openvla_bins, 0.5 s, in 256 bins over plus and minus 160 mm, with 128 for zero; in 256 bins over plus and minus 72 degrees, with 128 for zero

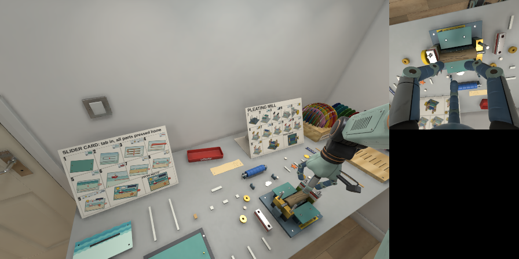R 431 208 557, -1 80 60, -96 -18 22, 46, tips 0 -31 147, 27 16 147, -27 16 147. Base. Camera 668, 0 -80 -60

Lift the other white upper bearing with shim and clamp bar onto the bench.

162 142 157 128 78 89 83 128 128 128 128 128 128 128 128 128 128 128 128
